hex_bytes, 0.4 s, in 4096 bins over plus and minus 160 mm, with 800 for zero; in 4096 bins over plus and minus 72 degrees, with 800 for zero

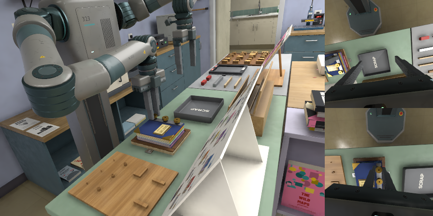R -73 357 712, 0 100 0, 67 0 75, 23. L 84 240 921, 0 100 1, 55 -1 84, 121. Camera 431, -5 42 90, 99 11 0

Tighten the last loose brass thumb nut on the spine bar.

7FE80D801801800C0DFF38008008008008008000DF
